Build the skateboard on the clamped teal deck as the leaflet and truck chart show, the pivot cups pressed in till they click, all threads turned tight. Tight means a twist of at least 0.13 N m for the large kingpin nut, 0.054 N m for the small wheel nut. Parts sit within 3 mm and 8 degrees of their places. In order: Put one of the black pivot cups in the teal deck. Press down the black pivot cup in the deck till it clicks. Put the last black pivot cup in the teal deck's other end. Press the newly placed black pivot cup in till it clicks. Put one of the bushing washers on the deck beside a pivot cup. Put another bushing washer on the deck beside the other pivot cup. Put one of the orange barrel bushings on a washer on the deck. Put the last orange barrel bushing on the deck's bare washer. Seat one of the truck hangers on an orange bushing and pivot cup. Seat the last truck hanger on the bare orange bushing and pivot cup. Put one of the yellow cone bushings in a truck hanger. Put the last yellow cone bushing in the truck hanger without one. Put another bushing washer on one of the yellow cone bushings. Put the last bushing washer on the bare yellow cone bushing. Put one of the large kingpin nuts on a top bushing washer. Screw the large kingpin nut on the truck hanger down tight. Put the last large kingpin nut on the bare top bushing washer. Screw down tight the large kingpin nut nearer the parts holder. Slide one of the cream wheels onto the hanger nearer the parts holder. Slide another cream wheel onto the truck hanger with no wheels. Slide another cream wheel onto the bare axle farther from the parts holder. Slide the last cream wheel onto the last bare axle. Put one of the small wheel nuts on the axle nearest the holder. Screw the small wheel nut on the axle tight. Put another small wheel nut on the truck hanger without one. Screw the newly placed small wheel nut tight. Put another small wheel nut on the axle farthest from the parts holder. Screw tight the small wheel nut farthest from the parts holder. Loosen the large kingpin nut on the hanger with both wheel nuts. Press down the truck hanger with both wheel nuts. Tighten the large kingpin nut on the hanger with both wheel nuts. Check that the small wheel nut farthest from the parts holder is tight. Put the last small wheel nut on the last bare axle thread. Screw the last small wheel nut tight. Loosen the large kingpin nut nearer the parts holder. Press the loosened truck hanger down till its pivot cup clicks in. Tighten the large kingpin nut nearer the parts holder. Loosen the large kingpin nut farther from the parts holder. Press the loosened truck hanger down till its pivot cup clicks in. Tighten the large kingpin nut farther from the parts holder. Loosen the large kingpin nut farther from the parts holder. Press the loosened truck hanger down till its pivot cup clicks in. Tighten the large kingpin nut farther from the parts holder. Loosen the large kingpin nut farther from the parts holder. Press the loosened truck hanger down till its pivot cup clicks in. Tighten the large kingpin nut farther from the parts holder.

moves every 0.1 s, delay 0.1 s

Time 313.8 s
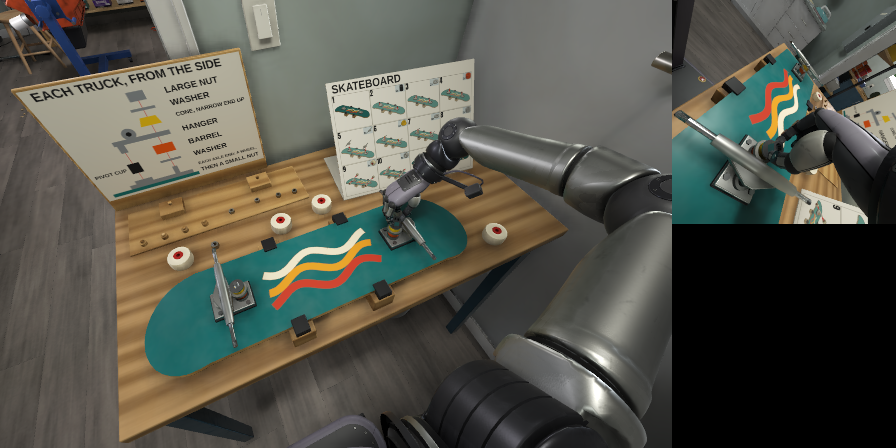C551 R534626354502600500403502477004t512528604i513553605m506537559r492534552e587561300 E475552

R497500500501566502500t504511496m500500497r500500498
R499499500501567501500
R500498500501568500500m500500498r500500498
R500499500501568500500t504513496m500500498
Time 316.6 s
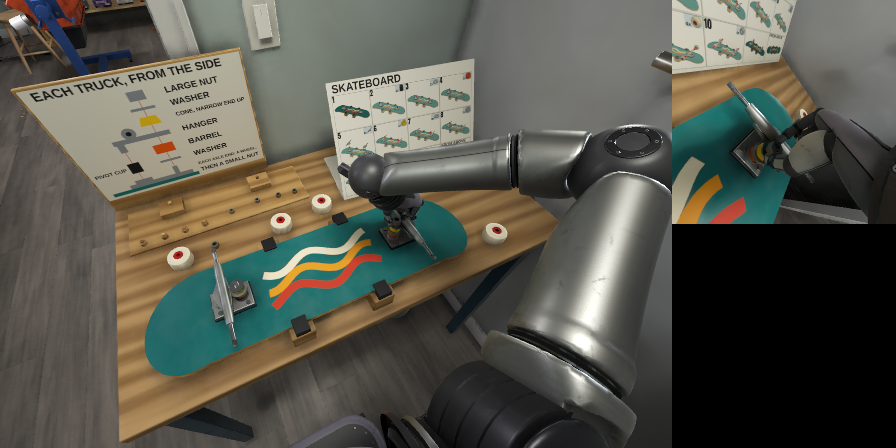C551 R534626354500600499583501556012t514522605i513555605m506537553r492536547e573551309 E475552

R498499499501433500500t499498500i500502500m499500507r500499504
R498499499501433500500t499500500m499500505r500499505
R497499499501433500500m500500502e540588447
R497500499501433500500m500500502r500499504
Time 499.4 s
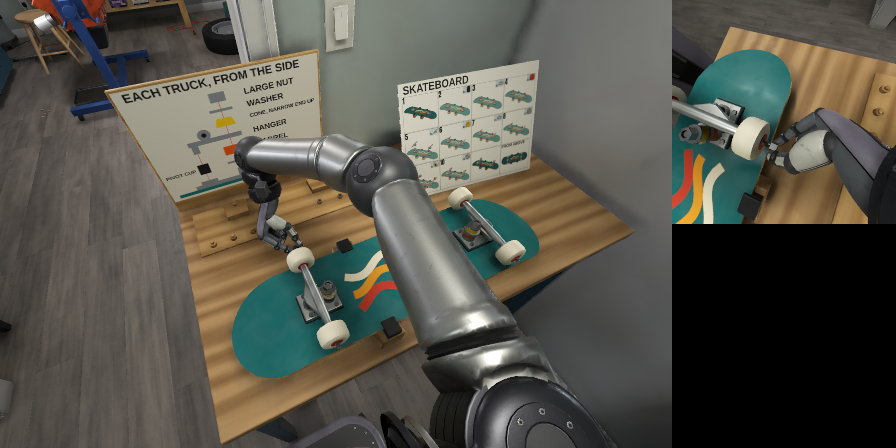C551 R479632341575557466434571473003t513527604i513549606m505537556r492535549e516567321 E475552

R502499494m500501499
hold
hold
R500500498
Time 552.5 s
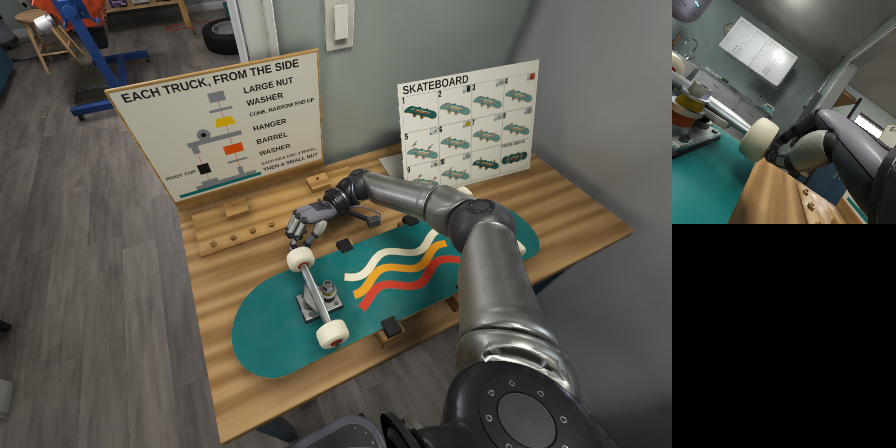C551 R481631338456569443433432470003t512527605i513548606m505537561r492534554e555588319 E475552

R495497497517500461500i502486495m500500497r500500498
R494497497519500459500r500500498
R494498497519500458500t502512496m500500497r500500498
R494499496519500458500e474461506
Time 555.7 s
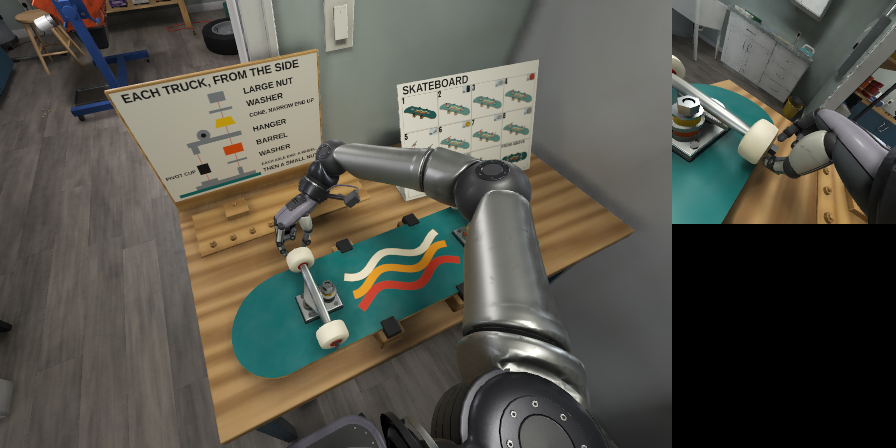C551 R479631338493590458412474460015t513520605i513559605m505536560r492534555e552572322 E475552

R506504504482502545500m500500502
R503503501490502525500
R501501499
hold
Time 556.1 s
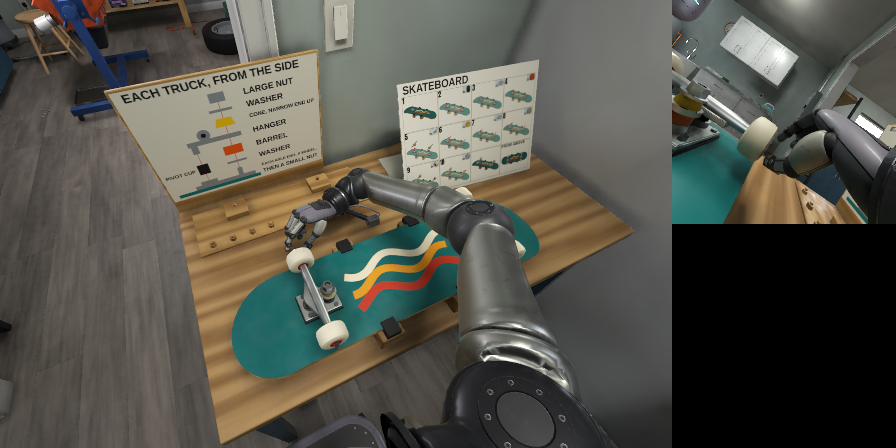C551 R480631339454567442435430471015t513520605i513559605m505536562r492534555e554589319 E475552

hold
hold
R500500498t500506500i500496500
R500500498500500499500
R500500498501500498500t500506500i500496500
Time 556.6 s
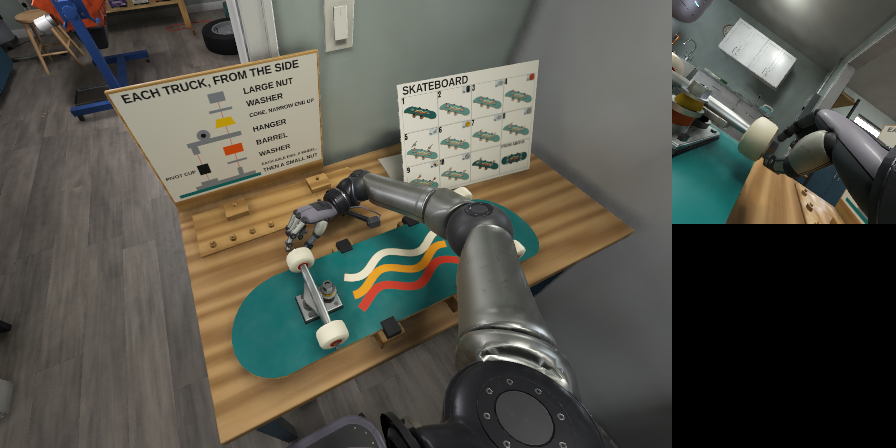C551 R481631339453566442436429471014t513521605i513558605m505536562r492534555e554590319 E475552

Rt500506500i500495500
R499499498501500498500t500505500
R499499499501500498500t500505500i500495500
R499499499501500498500t500500499i500495500
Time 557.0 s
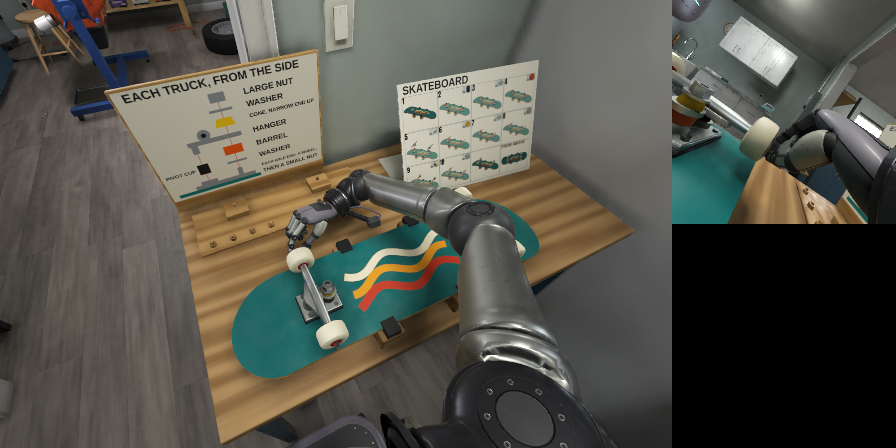C551 R481632339454568442434431471005t513527605i513553605m505536562r492534555e554590319 E475552

R499499498502500496500t500500499i500495500
R498498498506500486500t500506498i500498499
R496497497512500473500t501511497i501494497m500500499r500500499
R495497497517500462500t502515496i502491496m500500497r500500497
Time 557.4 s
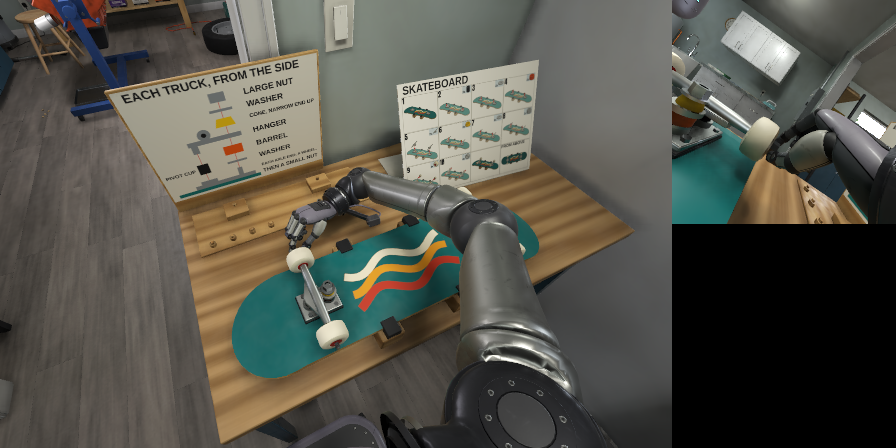C551 R481631338458571444430435469004t512527605i513550606m505536562r492534555e555588319 E475552

R494496496519500456500t501514496i502489496
R493497496521500454500m500500497
R492498496521500453500m500500497r500500498
R492499496522500453500r500500498e460457506
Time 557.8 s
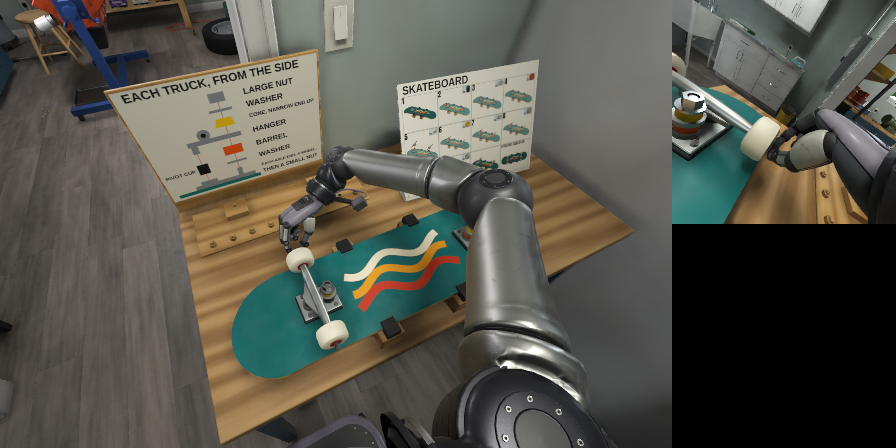C551 R480632338497592461411480460002t512529605i513550605m505536559r492534553e554574321 E475552

R492500496522500452500t502514496m500500497r500500498e447461504
R493501496522500452500e438466500
R493503496521500452500m500500497r500500498e429473495
R494504496521500452500e423483490
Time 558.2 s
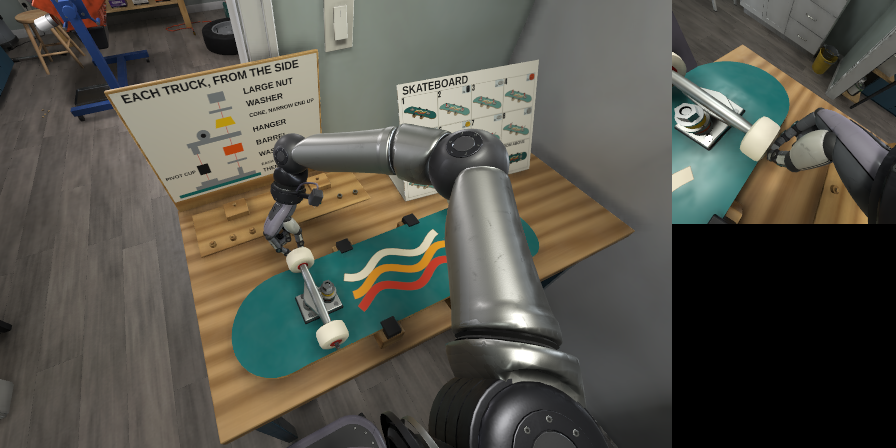C551 R480632338547587483416538462002t512529605i514549605m505537556r492534551e538560323 E475552

R494505497522500452500e420496485
R495505497522500452500m500501498r500501498
R496506497520500454500
R497504497514499467500
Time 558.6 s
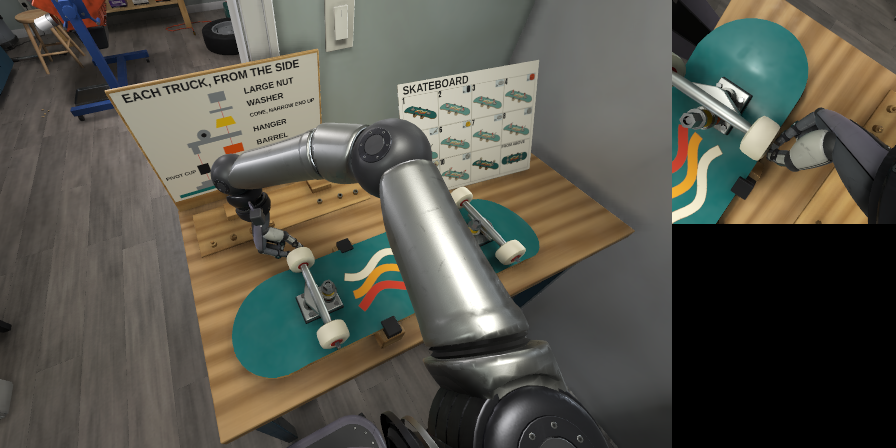C551 R480632338586551501450584478002t513529605i514549605m505537554r492534549e513557319 E475552

R497502498508499482500
R499501498r499501499
hold
hold
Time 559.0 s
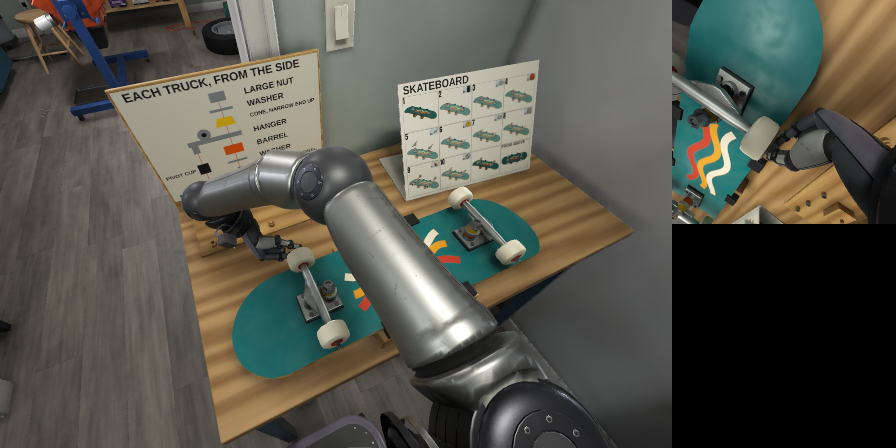C551 R479632338597525506476597489002t513529605i514549605m505538553r492535547e500561314 E475552

R498500499499500501500t501511497i501493498
R498499499498500503500t500504499i500498499
R498498499497500507500t500499500i500501500
R499497499494500513500t500498500i500502500
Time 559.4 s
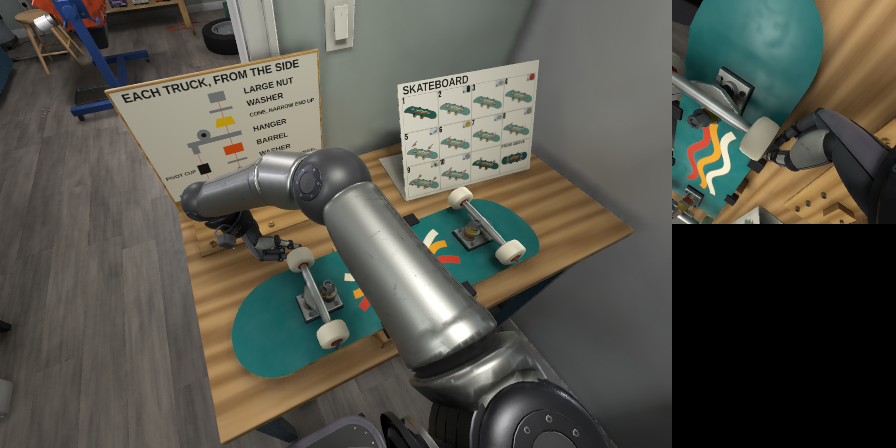C551 R479632338597525506475596489003t513528605i514549605m505538553r491536547e500561314 E475552

R501495500488500527500t500497499i500504500
R502494500482500541500t500497499i500505500e568484522
R505492501478501551500t500493499i499506500m500499504r501499504e586492523
R506492502476501555500m500500505r501498505e592508518
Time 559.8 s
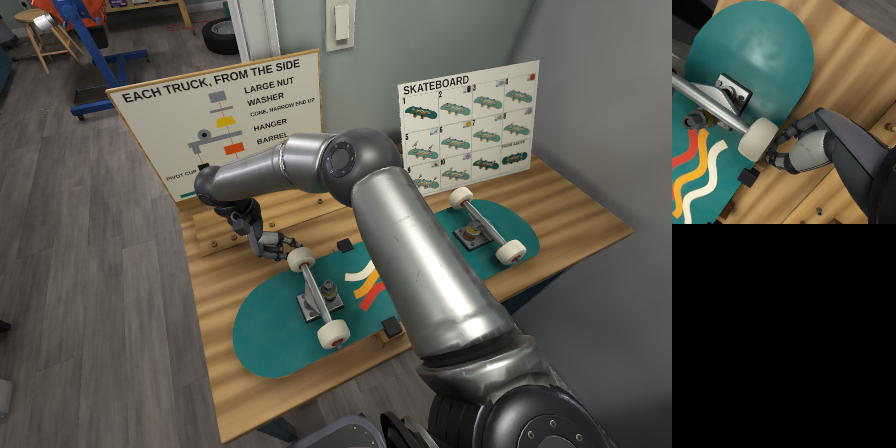C551 R479632338587549502452585478009t513524605i513553605m505538553r491536547e512557318 E475552

R507493503476501556500m500500505r500498507e589523511
R507494503476500557500t500499500i500501500m500500505
R508496503476500557500t500501500m500500504r500500504
R509498503475500557500m500499503
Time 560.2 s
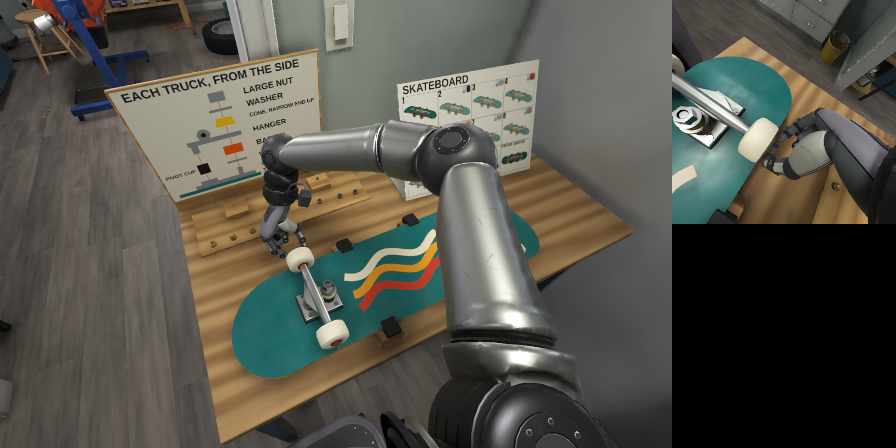C551 R479631338542589481414532461016t513519604i513558605m506537558r491534553e540561323 E475552

R509500504475501556500m500500502
R508502504475501556500t500501500m500500502
R507504504475501556500
R506505503476501554500
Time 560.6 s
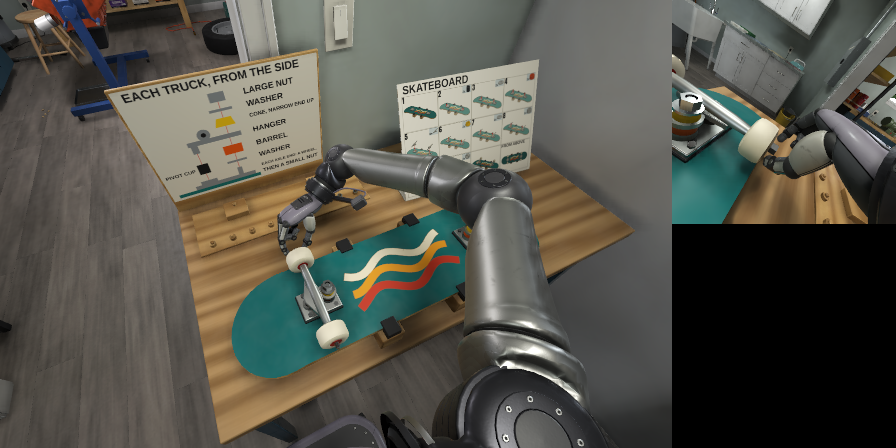C551 R480631338483587454415463461015t513520605i513558605m506536561r492534555e555578321 E475552

R505505501483501540500
hold
hold
hold
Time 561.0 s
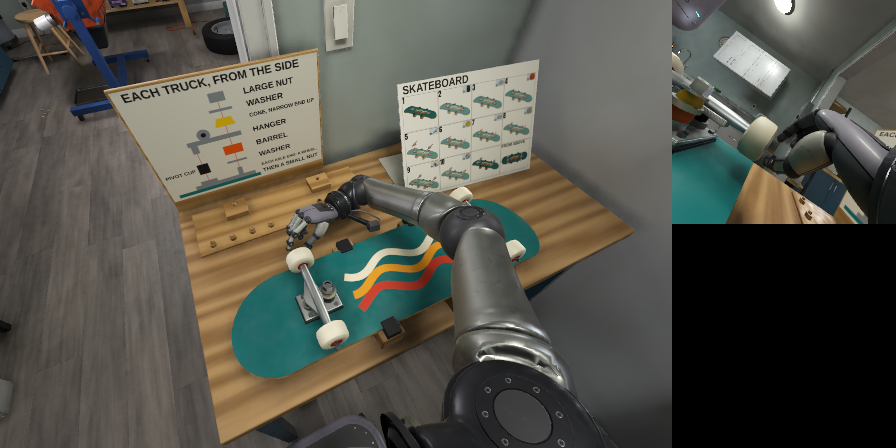C551 R481631339446558439444421475014t513520605i513558605m506537562r492534555e552593319 E475552

hold
hold
Rt500505500i500496500
R500499499500500499500
R500499498501500498500t500505500
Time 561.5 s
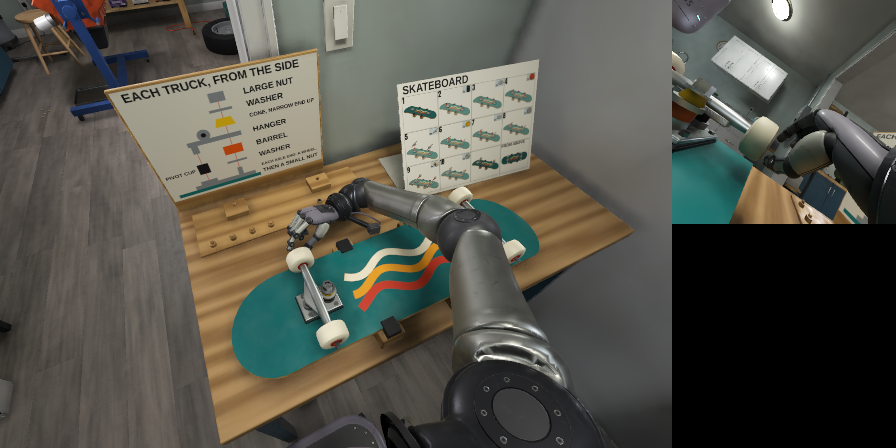C551 R481631339445556438445420475013t513521605i513557605m506537562r492534555e551594319 E475552

Rt500505500i500496500
R499499498501500498500t500504500i500496500
R499499499501500498500t500504500
R499499499501500498500t500499500i501496500
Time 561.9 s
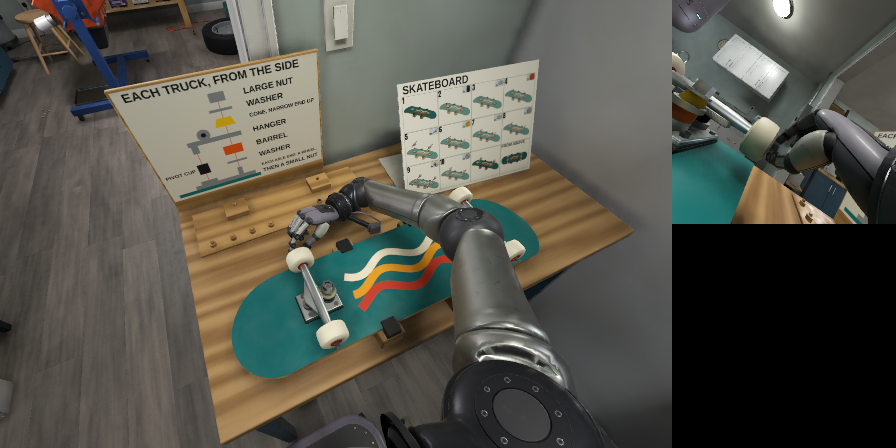C551 R481631338446558439444421475005t513527605i513552605m506537562r492534555e552593319 E475552

R499499499502500496500i501496500
R498498498506500486500t500503499i500499500e510487500
R498497496512500474500t501511497i501493497m500500499r500500499
R497496496517500463500t501518494i502486494m500500497r500500497
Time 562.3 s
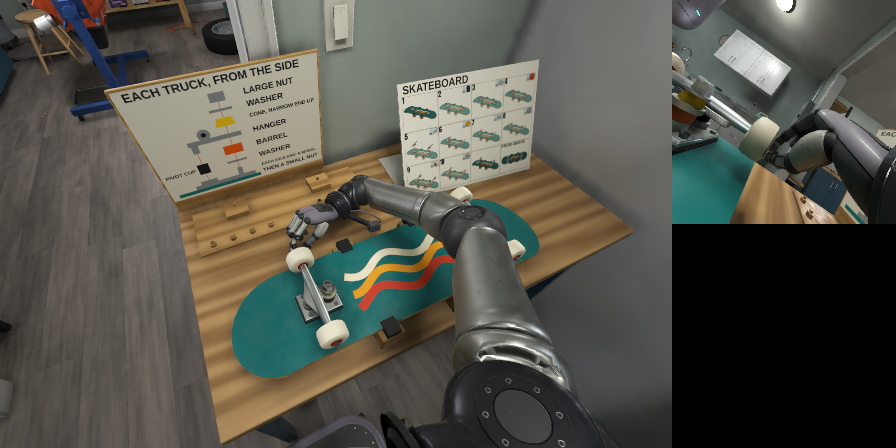C551 R481631338450562440440425473005t513526605i514550606m506537562r492534555e553591319 E475552

R495495495519500457500t502521492i503481491
R494496495521500454500t502519493i503482492m500500497
R493497495521500453500m500500497r500500498
R495498493521500452500r500500498e472455507
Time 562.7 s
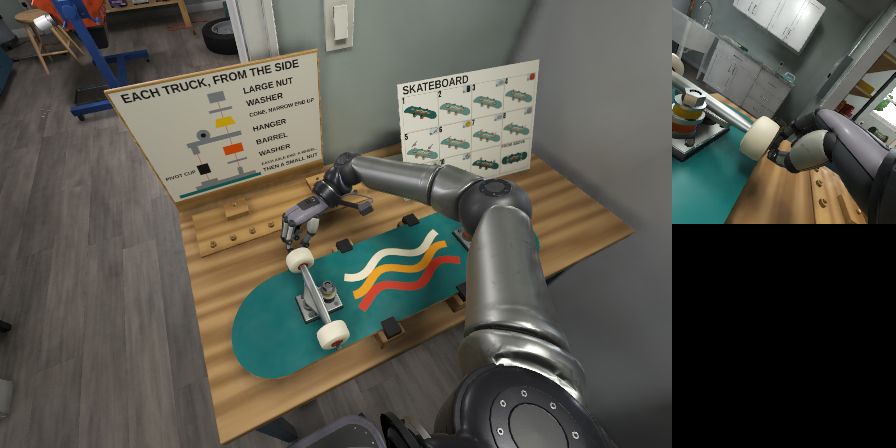C551 R480631338484588455414466462001t514529604i519549605m506537560r492534553e556578320 E475552

R497499491521500452500i496490495m500500497r500500498e461459506
R499500493521500452500i496494497r500500498
R499502494521499452500m500500497r500500498
R498504495522499452500t505503499r500500498
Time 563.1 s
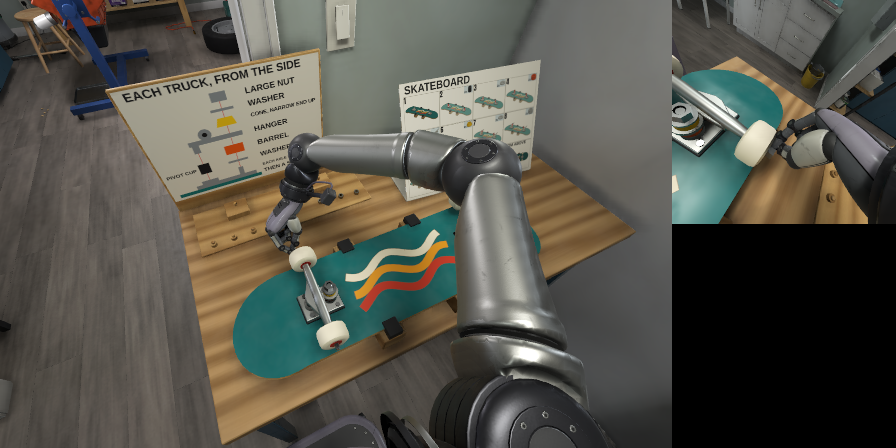C551 R480631338534591477411524461000t510544599i517540601m506537556r492534550e545563323 E475552

R497505496522500451500t505498502i499498500r500501498
R497506496522500451500t505492506i498512504m500500508r500500506
R498505497520500454500e424508481
R499503497515500467500t506494504
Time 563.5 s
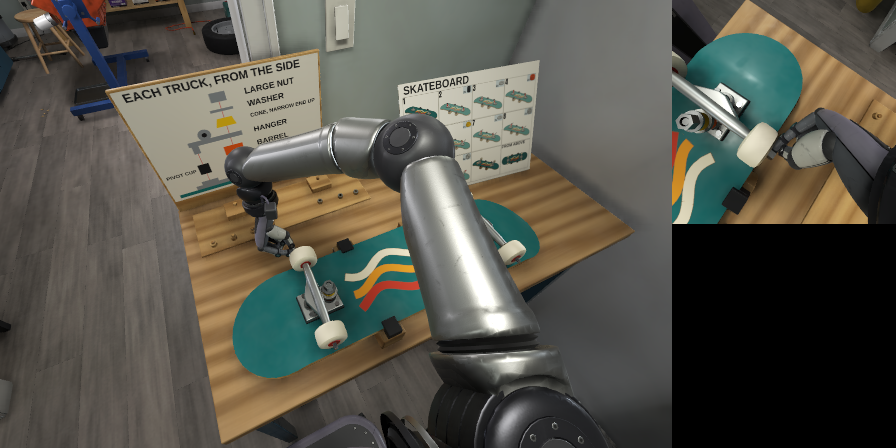C551 R479632338578563497439574473000t507543600i515541602m506537556r492534549e520555320 E475552

Rt507496502i500498500m500500502
Rt506499500i500493498m500500498r500500499
Rt506500500i501490497r500500497
R502499497t506501500i501491497m500500497
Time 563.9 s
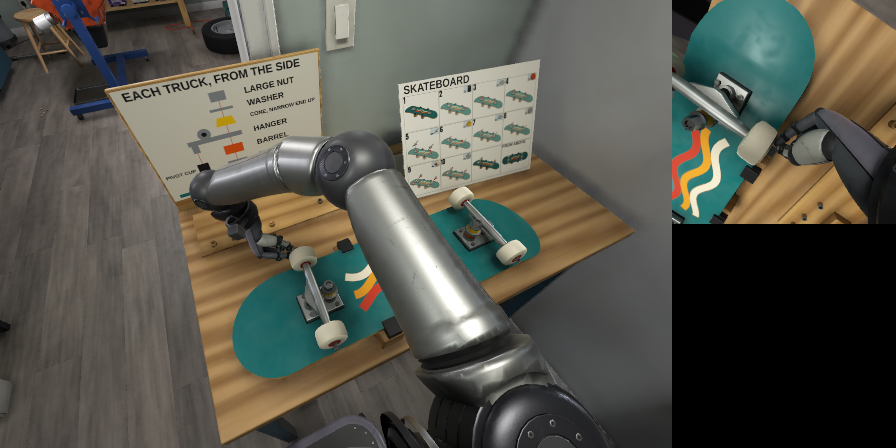C551 R479632337592539504463591484000t508544601i514547605m506537561r492534555e507558316 E475552

Rt505493504i500500501m500500502r500500502
Ri500499501
Ri500498501
Ri500495500
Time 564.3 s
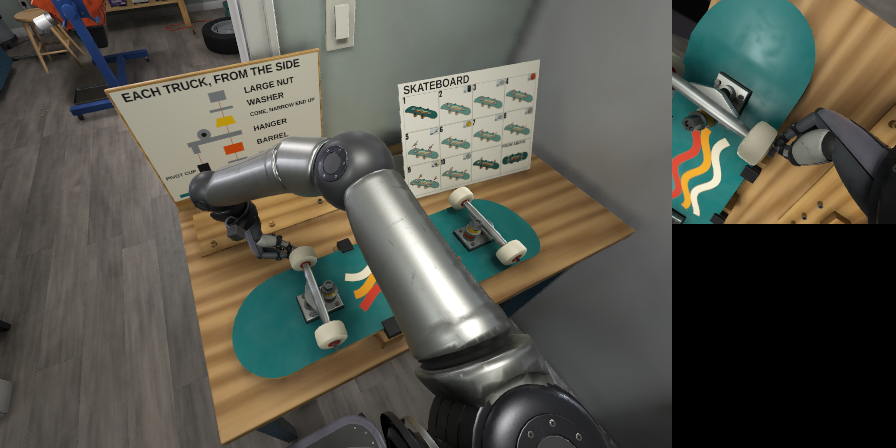C551 R479632337592538504463592485000t507543601i514548606m506537561r492534555e507558316 E475552

Rt506497502i501494498
Rt506505499i502486495m500500498r500500498
Rt507512495i503480491
R502498498498500502500t507508497i503485493
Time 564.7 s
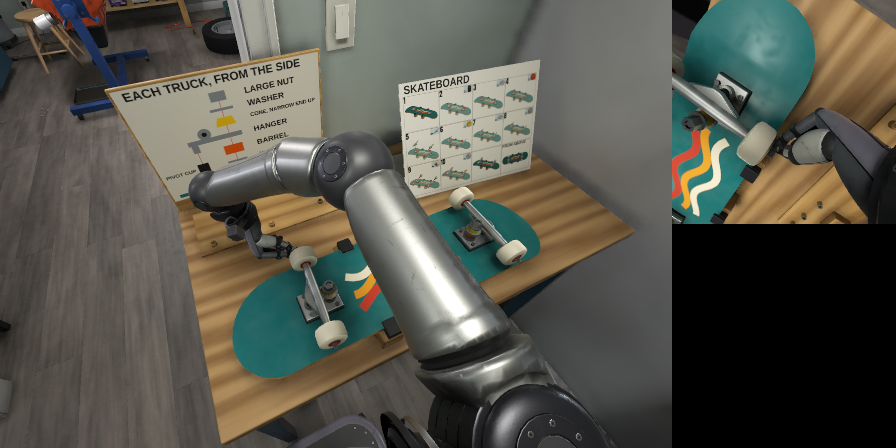C551 R479632337592538504463592485000t507543602i514545606m506537562r492534555e507558316 E475552

R502498499496500506500t506495501i500498498m500499500
R502497500494500511500t506481503i499511500m500499501r500500501
R502497500493500513500t505478502i499516501r500500502
R502497500493500513500i499515502m500500502
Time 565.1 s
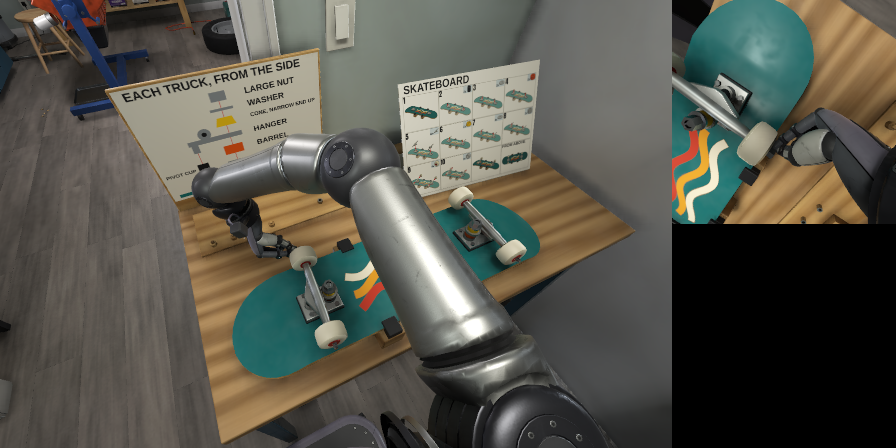C551 R479632338590543503458589482000t507542601i514544604m506537561r492534554e509557317 E475552

R503497499494500512500t505478503
R501497498495500510500t505485502
Rt504492501
Rt501501501
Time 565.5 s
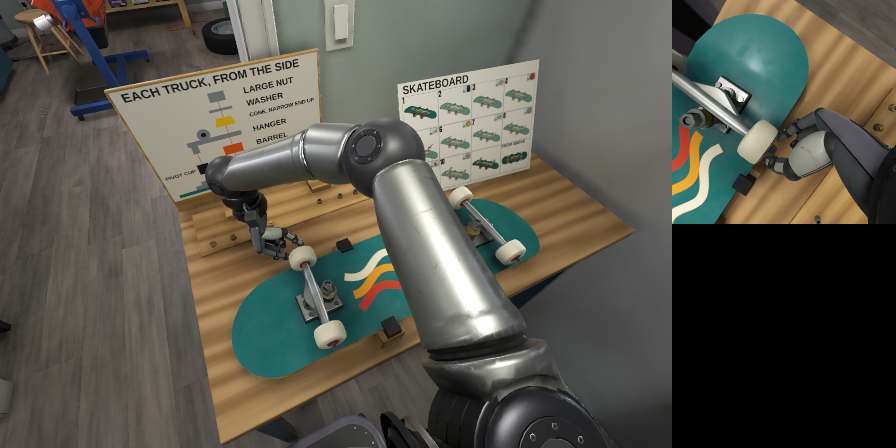C551 R479631338583556500446581476017t512519604i513558606m506537563r492534556e515555319 E475552

R499500499t499505500i499499499
hold
hold
hold
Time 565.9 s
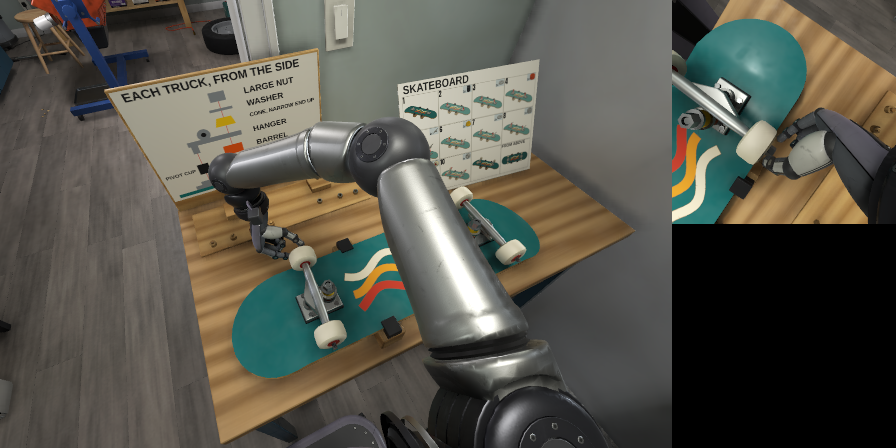C551 R479631338582557499444579475015t513520604i513558605m506537563r492534556e516555319 E475552

R500499499499500503500i500501500
R504497501493500516500
R508495502486500532500e560505511
R511494503480500545500
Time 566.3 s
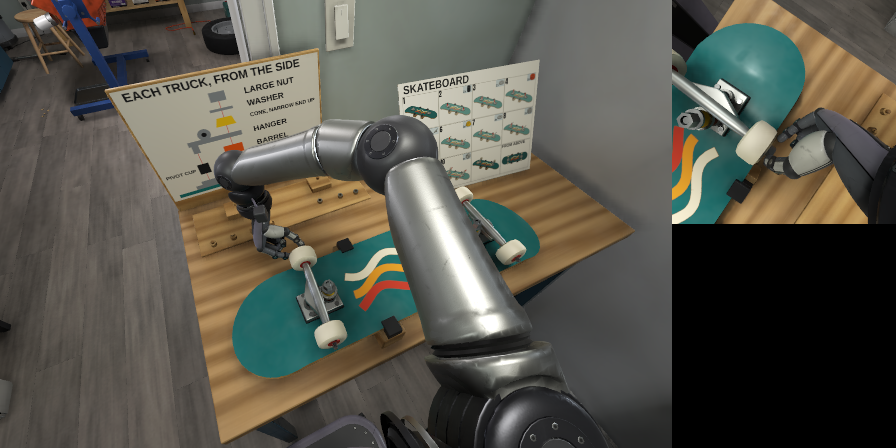C551 R480631338577564497438573472015t513521604i512558605m506537563r492534556e519555320 E475552

R511494503478500550500
R509495503478500551500
R507496503479500549500
R505498502486501535500
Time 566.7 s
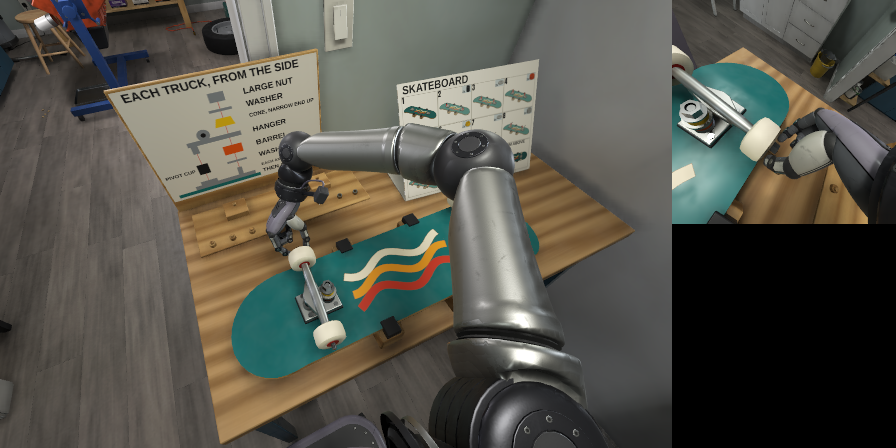C551 R481631339532592476411520459015t513521604i512558605m506537563r492534556e542562323 E475552

R502499502492501519500
R500499500
hold
R499499499500500500500
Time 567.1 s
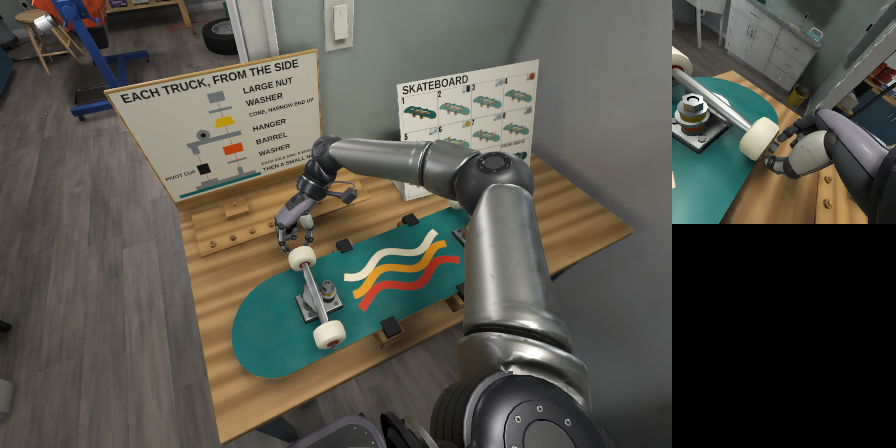C551 R481631339509594467409495459015t513521604i512558605m506537563r492534556e552569322 E475552

hold
R500500498t500504500i500495500
R500500497501500499500
R500500497501500498500t500504500i500495500
